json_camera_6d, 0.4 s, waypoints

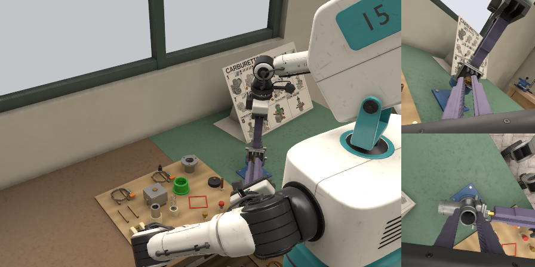R 185 23 1365, -1 83 55, -16 54 -82, 34. L 173 98 1328, 16 -54 82, 76 -46 -45, 15. Base. Camera 914, 1 -83 -55
{"right": {"position": [0.185, 0.023, 1.365], "rotation": [0.987, 0.095, -0.130, -0.161, 0.543, -0.824], "gripper": 0.034}, "left": {"position": [0.173, 0.098, 1.328], "rotation": [-0.624, -0.703, -0.342, 0.765, -0.458, -0.453], "gripper": 0.015}, "base": [0.000, 0.000, 0.000]}

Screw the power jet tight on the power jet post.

{"right": {"position": [0.185, 0.023, 1.365], "rotation": [0.987, 0.095, -0.130, -0.160, 0.544, -0.824], "gripper": 0.000}, "left": {"position": [0.173, 0.099, 1.328], "rotation": [-0.987, -0.124, 0.106, 0.044, -0.827, -0.560], "gripper": 0.015}, "base": [0.000, 0.000, 0.000]}
